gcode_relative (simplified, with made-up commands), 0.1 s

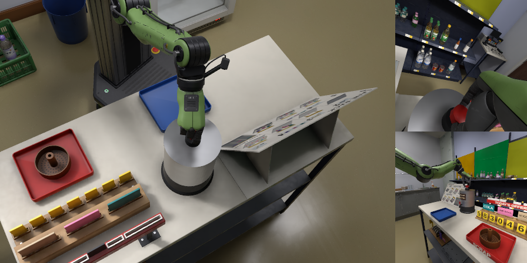R 653 -456 1115, 3 1 -100, 65 -76 1, 14, tips 14 27 124, 15 68 125, 7 44 63, -10 42 57. Base. Camera 919 -890 2058, -24 41 -88, 76 64 9

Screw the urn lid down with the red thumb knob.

G91 G1 X-0.4 Y-0.4 Z-0.6 A3.8 B-6.6 C-7.9 S0.5
M100 (middle) 0.0 1.0 -0.6
M100 (ring) 0.0 1.1 -1.1
